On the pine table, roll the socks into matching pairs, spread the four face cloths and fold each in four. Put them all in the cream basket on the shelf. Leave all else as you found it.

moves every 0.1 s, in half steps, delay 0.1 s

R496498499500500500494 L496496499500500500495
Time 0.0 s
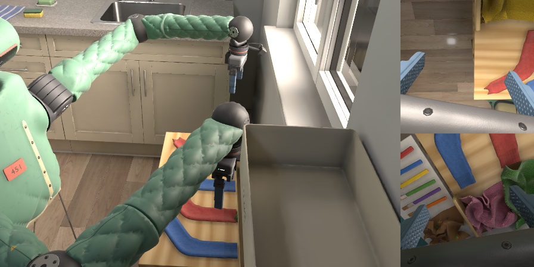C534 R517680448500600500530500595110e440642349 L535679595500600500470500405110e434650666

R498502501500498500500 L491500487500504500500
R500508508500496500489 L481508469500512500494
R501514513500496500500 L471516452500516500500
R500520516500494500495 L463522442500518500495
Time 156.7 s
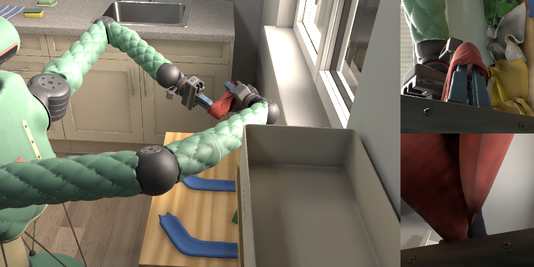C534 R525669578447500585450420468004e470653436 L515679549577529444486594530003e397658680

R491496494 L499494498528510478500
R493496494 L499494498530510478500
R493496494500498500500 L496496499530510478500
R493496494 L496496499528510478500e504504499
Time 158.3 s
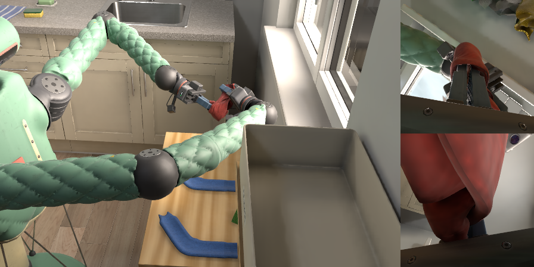C534 R521670573444500583453418467004e470652431 L515679549580526445545534582003e396652679

hold
R496496499
hold
hold
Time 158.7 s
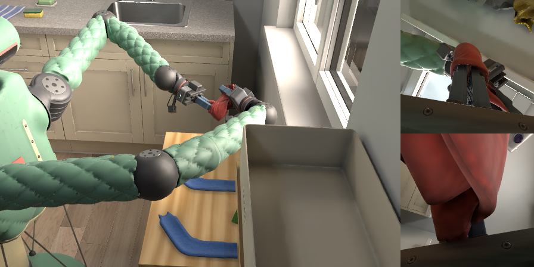C534 R520670573443500582453418467004e470652431 L515679549580526446548525584003e396651679

hold
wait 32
R497498495 L500494498511506488500
R495500495499500498500 L503494497520508478500
R496500493499500496500 L503496497525510473500
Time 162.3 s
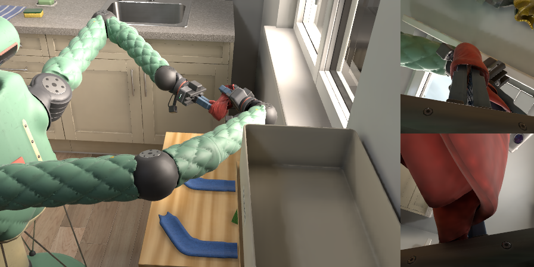C534 R520671572443500582453418467004e470652430 L516678549580525445551519584003e396651679

R495500495499498496500 L503496497525510473500
R498498493501498496500 L503496497526508471500
R498496493501500496500 L503496497526508471500e510520500
R498494491501500496500 L503494497526508471500
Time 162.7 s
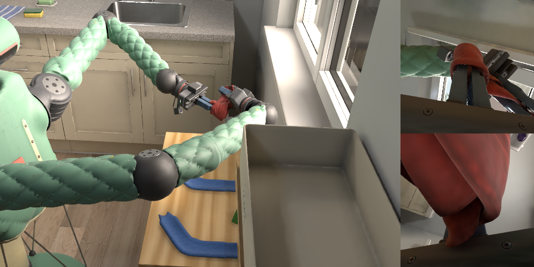C534 R520671571443502582450420467004e470651430 L517678548581519444558493581003e397652679

R496492493499500496500 L503494495526508471500
R496492493499500494500 L503496495525508473500
R498494491499500494500 L503496497525508473500
R498496491499500494500 L503494497524506471500
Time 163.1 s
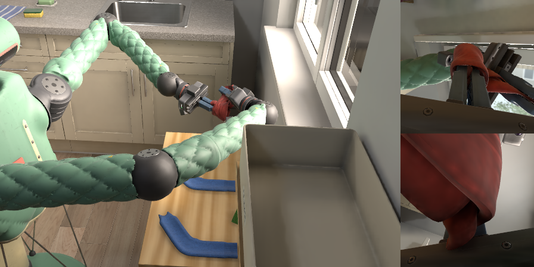C534 R520670570443504582447422467004e470650428 L518678548581513442558468574003e398654679

R498498491499500494500 L501496496524506471500
R496498491499500494500 L501496494526506471500
R497496489500498492500 L501494494526506471500
R497494489500498492500 L501494494523506473500
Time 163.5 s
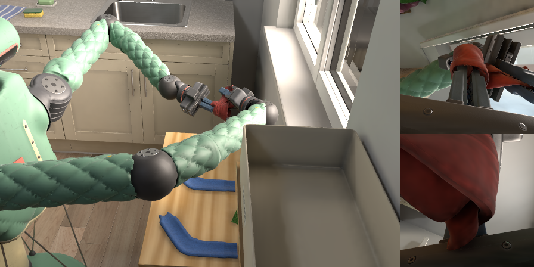C534 R520670568443507582444424468004e470648427 L519678547580507441552444564003e399655679

R496496491499500494500 L499494496523506473500
R496496491499500494500 L499494496526504471500
R494496490500500492500 L499494496526504471500
R494498490500500492500 L501494494526504471500
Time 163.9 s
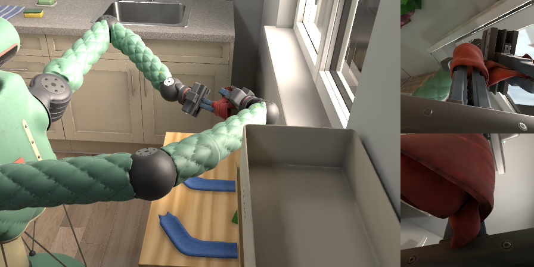C534 R520670566443510582440427468004e470647425 L519678547579501439541424551003e400656679

R494498490499500494500 L501494494524504471500
R496498491499502494500 L499494494524504471500
R496498491499502494500 L497494495521504474500
L497494495514502483500
